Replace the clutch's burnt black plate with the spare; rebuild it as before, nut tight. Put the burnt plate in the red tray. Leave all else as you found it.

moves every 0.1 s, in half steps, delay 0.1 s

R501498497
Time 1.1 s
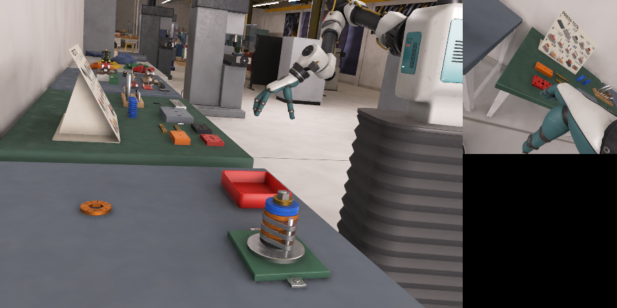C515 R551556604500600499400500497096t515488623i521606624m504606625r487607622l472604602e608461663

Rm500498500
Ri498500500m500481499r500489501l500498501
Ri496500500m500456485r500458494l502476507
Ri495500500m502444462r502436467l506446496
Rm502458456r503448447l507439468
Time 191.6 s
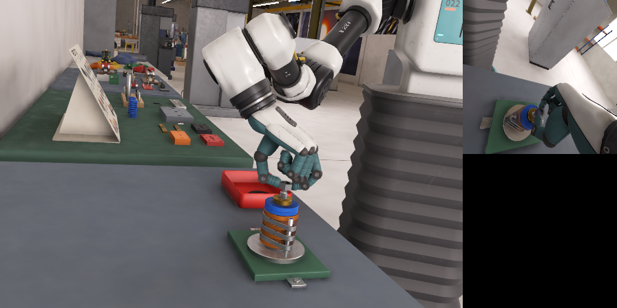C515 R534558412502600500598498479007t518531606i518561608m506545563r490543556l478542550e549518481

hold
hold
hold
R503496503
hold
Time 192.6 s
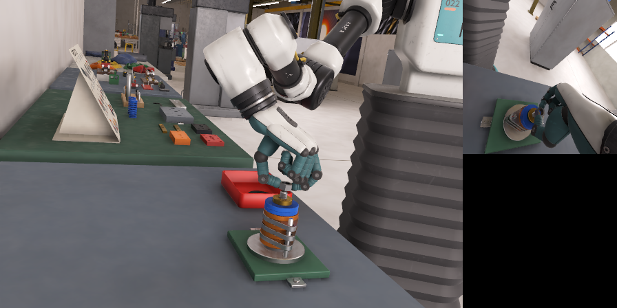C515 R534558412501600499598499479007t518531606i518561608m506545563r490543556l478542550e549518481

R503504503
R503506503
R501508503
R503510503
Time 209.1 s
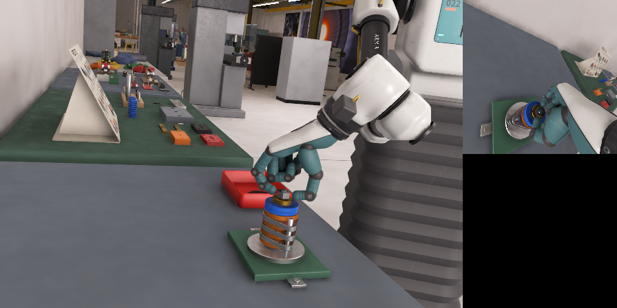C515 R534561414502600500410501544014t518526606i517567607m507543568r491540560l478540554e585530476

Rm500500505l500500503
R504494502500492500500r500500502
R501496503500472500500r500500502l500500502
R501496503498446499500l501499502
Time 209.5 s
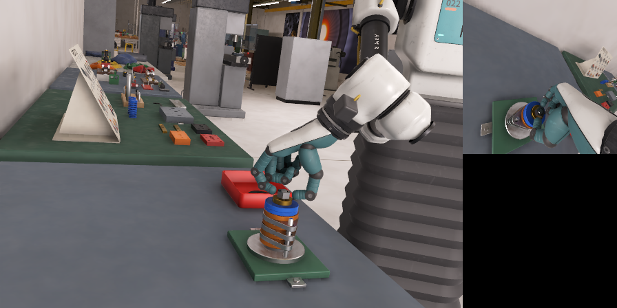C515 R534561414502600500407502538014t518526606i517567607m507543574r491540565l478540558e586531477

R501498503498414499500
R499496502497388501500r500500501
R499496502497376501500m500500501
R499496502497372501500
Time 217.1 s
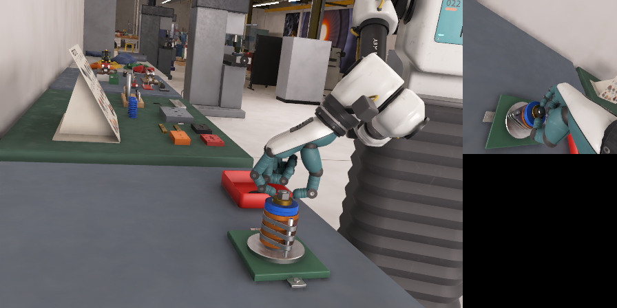C515 R534561414502600500400502501014t517527606i517567608m506543574r490540565l478540559e586536485

R499496502497382501500r500500501
R499498502497376501500
R498496499497376501500
R499496497497376501500
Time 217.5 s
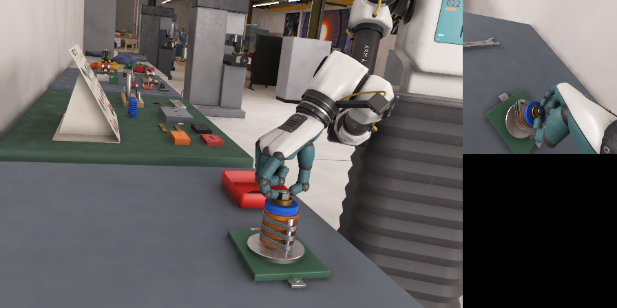C515 R533561414502600500430501429014t517527606i517567608m506543574r490540566l478540559e577542500

R501496498498378499500
R503498497498378499500
R503498499499380497500
R503496497499380497500
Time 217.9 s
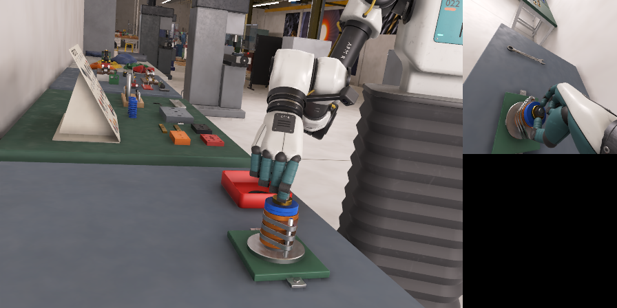C515 R533562413501600500503500400014t517527606i517567608m506543574r490540566l478540559e557537508

R501496498499382497500
R503496497497380497500
R503496499499388497500
R504494500499404497500
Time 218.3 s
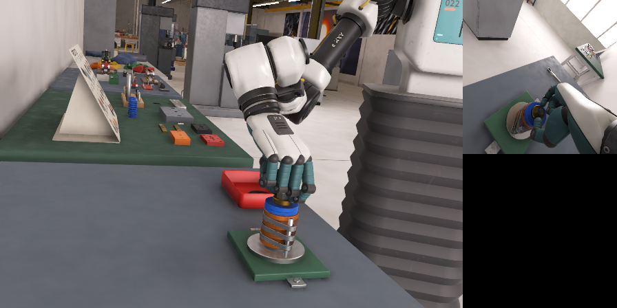C515 R533562413501600500572499431014t517527606i517567608m506543574r490540566l478540559e547527497

R504494500498430499500t500501500i500498500
R504498500498462499500t501506498i501494497m500500499r500501499l501500499
Rt500502499i500498499m500501500r500501500l501499500
Rt501507498i501494498m500500498r500500498l501500499
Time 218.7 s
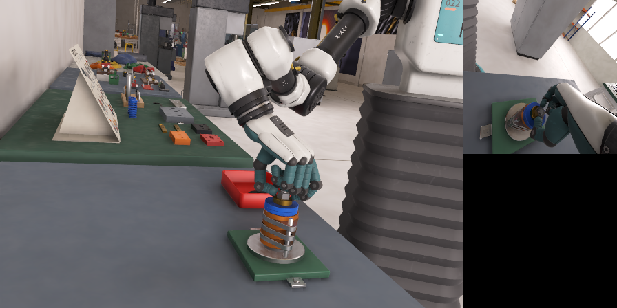C515 R533562412502600499590498457009t517530605i518564606m506543573r490540565l479539559e548523488

R503498503t501510496i502491496m500500497r500500497l500500497
Rt501514495i502488494l500500497
Rt503520490i504482489m500500497r500500497l500500498
Rt503521489i504480488m500500497r500500497l501501498
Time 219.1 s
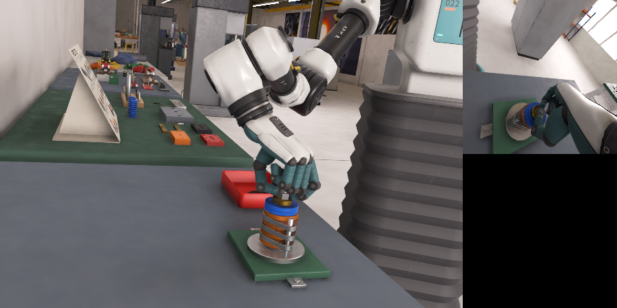C515 R533562413502600499590498457006t518532605i518563607m506543570r490540562l479539556e548523488

Rt503523487i505478487m500500497l501501498
Rm500500497r500500497l501501498
Ri505478486m500500497l500500498
R504500502m500500497r500501497l500500498
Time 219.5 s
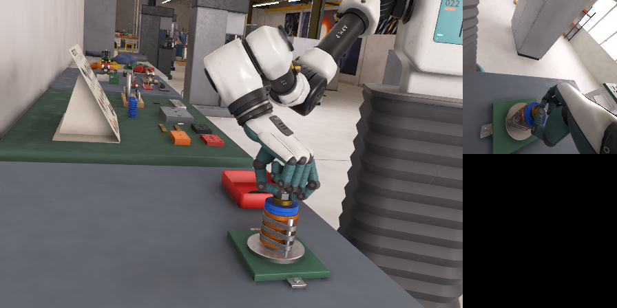C515 R533561412502600499590498457005t518533606i518563608m506543566r490540559l479541554e548523488

R504500502500504500500
R504500502502528501500i505478485m500501498l500501498
R501500503502562501500
R501500503500586500500m500501498r499501499
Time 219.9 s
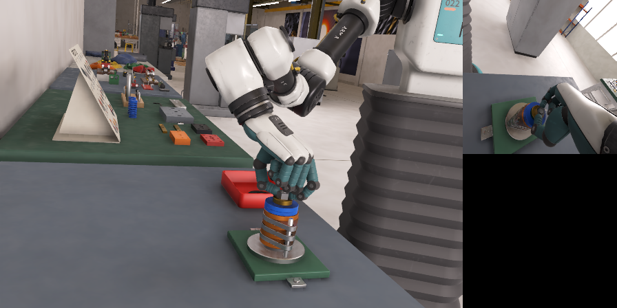C515 R533561413501600500585499448006t519533606i518563608m506544564r490541557l479541552e547523490

R503500503500594500500
R503500503500594500500
R504500502500592500500t501522486r500502499
R504500502500582500500
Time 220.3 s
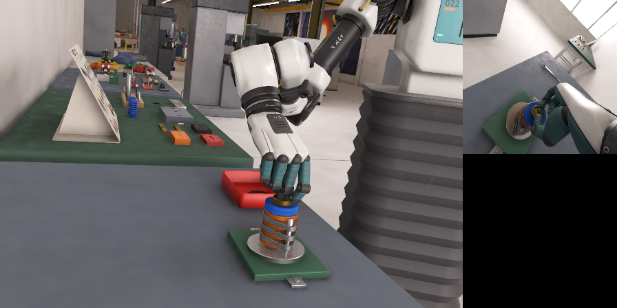C515 R533561413501600500540499408006t519533606i518563608m506545562r490542557l478541551e549531504

R504500502500566500500
R504500502500556500500
R504500502500552500500
R504500502500552500500
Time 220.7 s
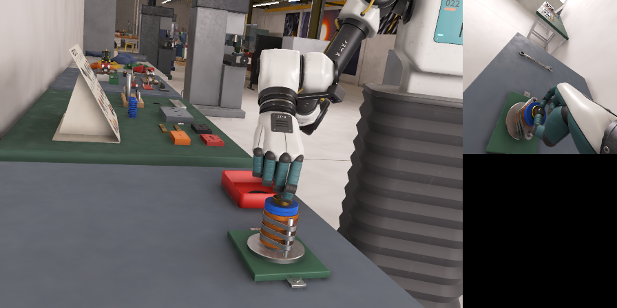C515 R533561413501600499498499400006t518533606i518563608m506545562r490543556l478541551e556537508

R504498502502552501500
R504498502503552499500
R504498502503552499500
R504498502500552500500
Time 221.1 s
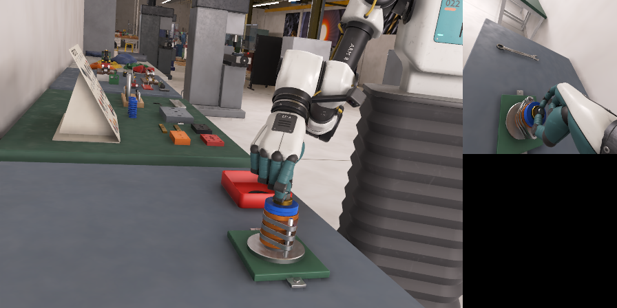C515 R533561413502600500461501408006t518533607i518563608m506545562r490543556l478541551e568541506

R504498502500552500500
R504498502500552500500
R504498502502550501500
R504498502502550501500
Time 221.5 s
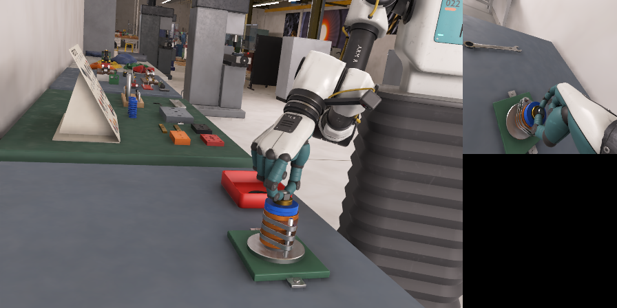C515 R533562414502600499433501426006t518533607i518563608m506545562r490543556l478541551e577542501

R504498502502550501500
R504498502500552500500
R504498502502550501500
R504498502502552501500
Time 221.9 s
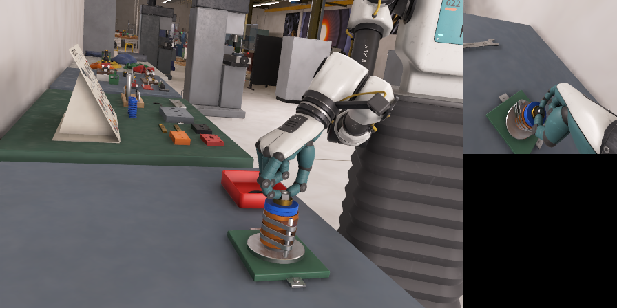C515 R533562414502600499412501452006t517533607i518563608m506545562r490543556l478541551e583541495

R504498502502550501500
R503498503500550500500
R503498503500550500500
R503498503501552498500
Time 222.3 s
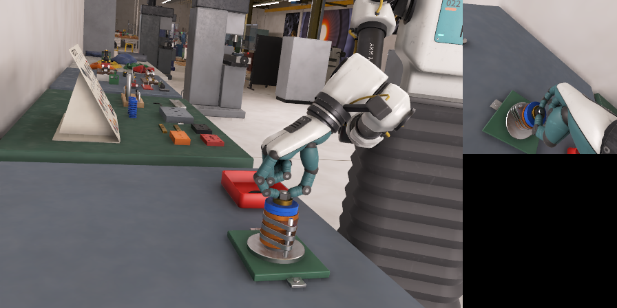C515 R533562414501600499401501483006t517533607i518563608m506545562r490543556l478541551e586538489

R503498503501552498500
R503498503501550498500
R505498504502550501500
R505498504502542501500
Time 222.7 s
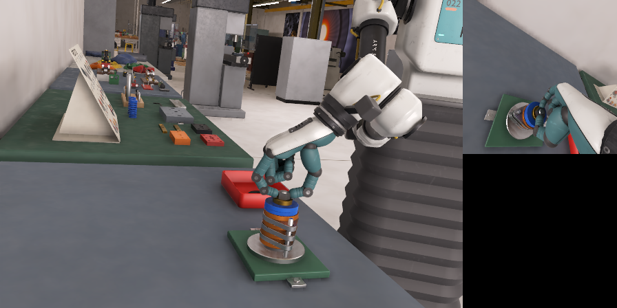C515 R533562413502600499401502512007t515532607i518563608m506545562r490543556l478541551e586535484

R505498504502530501500
R504498506501522498500
R504498506501520498500
R504498506501518498500t508523485
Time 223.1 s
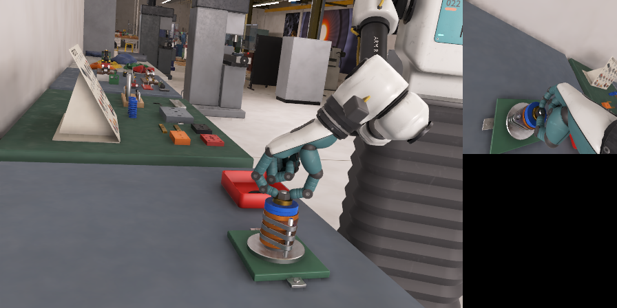C515 R533562413502600500406502533007t513532607i519563608m506545562r490543556l478541551e586531478

R504498506500518500500
hold
R504498506500508500500
hold
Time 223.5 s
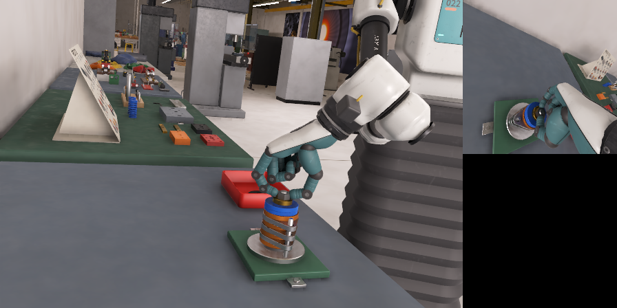C515 R533562413501600499408501540007t513532607i519563608m506545562r490543556l478541551e586530477

hold
R504496502500500500500
hold
Rt509524484
hold
R502496501500500500500
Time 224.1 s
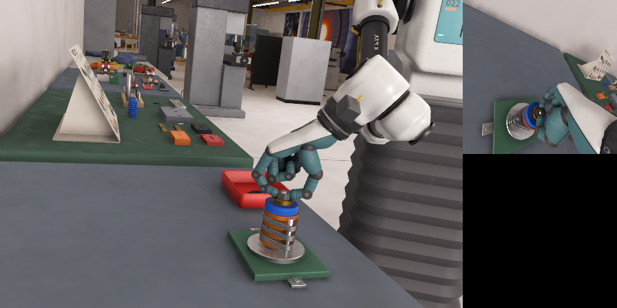C515 R533562413501600499408501540007t513532607i519563608m506545562r490543556l478541551e586530477

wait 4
Rt506514493i502486493
Rt501501500i500498500
Rt500498500i500502500
Rt499496501i499504500
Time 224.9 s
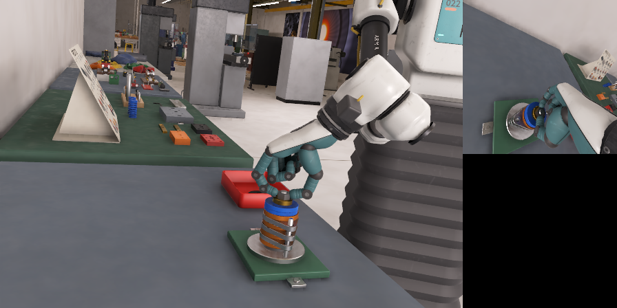C515 R533561413501600499408501539007t513532607i519563608m506545562r490543556l478541551e586530476

Rt500492501i499508500m500499502r500499502l500499501
Rt502493501i498506500m500499506r500498503l500499503
Rt504496499i499503499m500500507r500498507l500499503
Rm500501507r500500504l501499506
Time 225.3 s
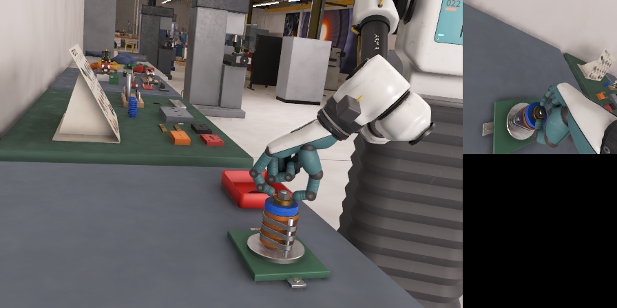C515 R533562413501600499408501540017t513525608i518570608m506544565r490542558l478541552e585530476

Rm500500506r500500503l500500504
Rr500500502l500500503
Rm500499503l500500502
Rr500500502
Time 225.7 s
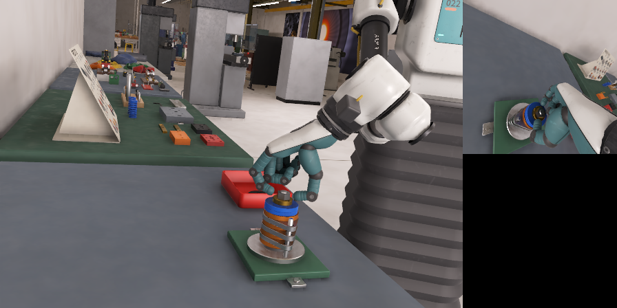C515 R533561413501600499408501540018t516524607i517570607m506543574r490541563l478540558e585530476

Rr500500502
R504494502t500495500i499505500l501500501
R505480504502490501500r500499501
R504464506502478501500r500499501
R503448508502466501500t498491507i498512511l500499500
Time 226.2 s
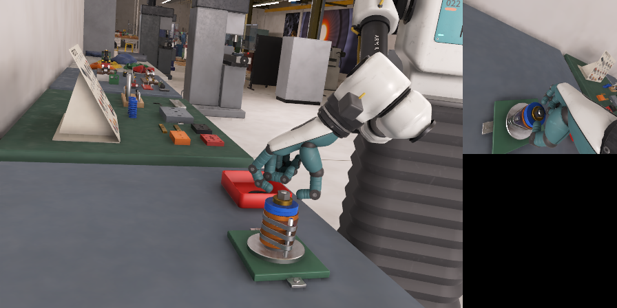C515 R534559413501600500406501534025t517519607i517574607m506543574r490541565l479540559e586531477

R502440505500460500500t499487515i499517518
R506436505500458500500t500483516
R510438507500458500500
R517446512500456500500t500493504i500503501
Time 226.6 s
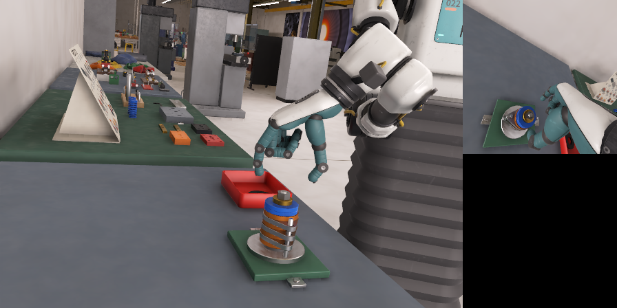C515 R534548414501600500400501508050t516502623i515592625m506543574r490540566l479539559e587533480

R521452516500456500500t501497501
R528460521500458500500
R534466526500458500500t499499500
R536474527500462500500
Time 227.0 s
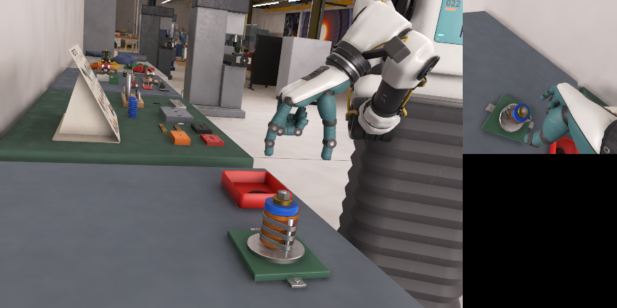C515 R539540418501600500402501479054t516499624i515594625m506543574r490540566l479539559e590535484

R533482524500470500500
R523490517500480500500
hold
hold
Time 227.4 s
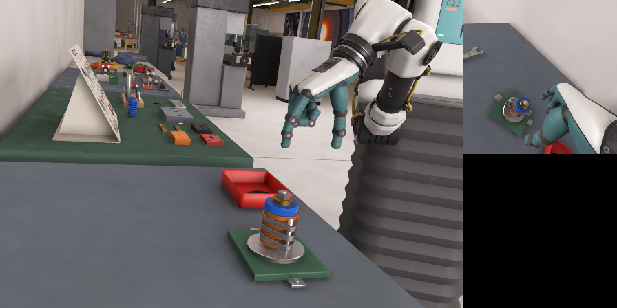C515 R543538421501600500407501464055t515499624i515594625m506543574r490540566l479539559e593537487

R502496501
hold
hold
hold
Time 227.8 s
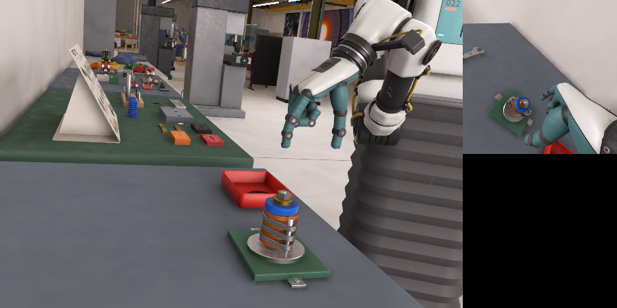C515 R543538421501600500407501464055t515499624i515594625m506543574r490540566l479539559e593537487

hold
hold
hold
hold
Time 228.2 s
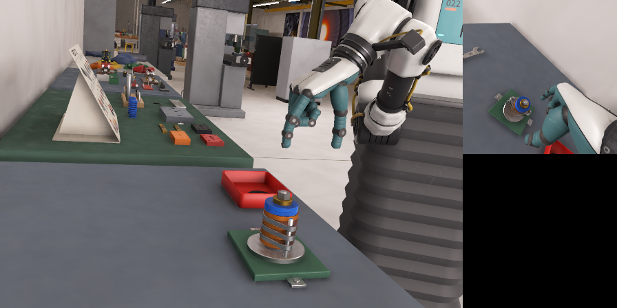C515 R543538421501600500407501464055t515499624i515594625m506543574r490540566l479539559e593537487

hold
